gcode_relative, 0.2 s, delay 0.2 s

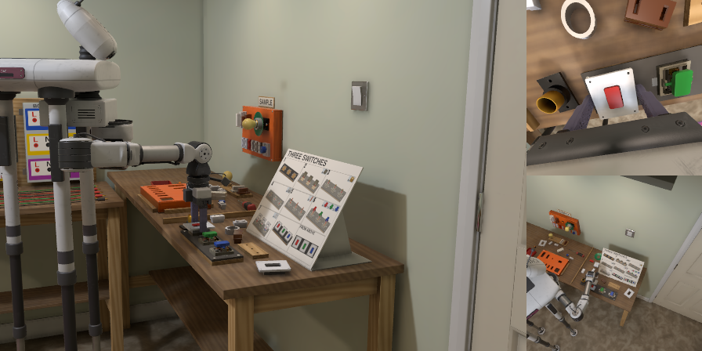R 528 -176 896, 0 0 -100, 34 -94 0, 75. Base. Camera 612 -1899 1348, 6 98 -17, 100 -6 1

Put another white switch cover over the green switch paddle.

G91 G1 X0.6 Y2.6 Z9.6 A0.0 B0.0 C0.0 S85.7
